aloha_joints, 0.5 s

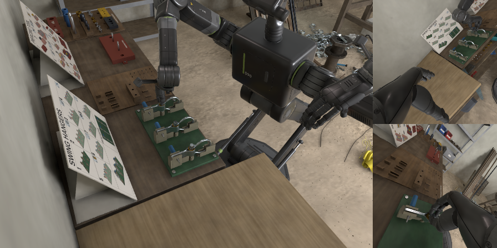R joints 141 14 -137 95 128 -98 173, 455 -186 78, -1 -1 -100, -50 -87 1, 3, tips 16 37 124, 24 55 125, 5 56 125, -10 43 56, -22 41 51. L joints 128 81 -56 108 115 -108 12, 326 367 311, 0 0 -100, -87 49 0, 96, tips 15 12 123, 21 -106 124, 4 -106 125, -13 -107 122, -28 -104 102. Torso joints 172. Base. Camera 999 546 861, -48 -52 -71, -75 67 2
[2.235, 1.406, -0.971, 1.891, 1.998, -1.892, 0.203, 1.00, 0.015, 0.012, 0.123, 0.021, -0.106, 0.124, 0.004, -0.106, 0.125, -0.013, -0.107, 0.122, -0.028, -0.104, 0.102, 2.456, 0.251, -2.385, 1.653, 2.228, -1.702, 3.014, 0.04, 0.016, 0.037, 0.124, 0.024, 0.055, 0.125, 0.005, 0.056, 0.125, -0.010, 0.043, 0.056, -0.022, 0.041, 0.051, 0.172, 0.000, 0.000, 0.000]

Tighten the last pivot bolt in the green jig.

[2.235, 1.406, -0.971, 1.891, 1.998, -1.892, 0.203, 1.00, 0.015, 0.012, 0.123, 0.021, -0.106, 0.124, 0.004, -0.106, 0.125, -0.013, -0.107, 0.122, -0.028, -0.104, 0.102, 2.456, 0.251, -2.384, 1.652, 2.228, -1.703, 3.014, 0.08, 0.016, 0.035, 0.124, 0.024, 0.056, 0.126, 0.005, 0.059, 0.125, -0.011, 0.043, 0.056, -0.021, 0.041, 0.051, 0.172, 0.000, 0.000, 0.000]
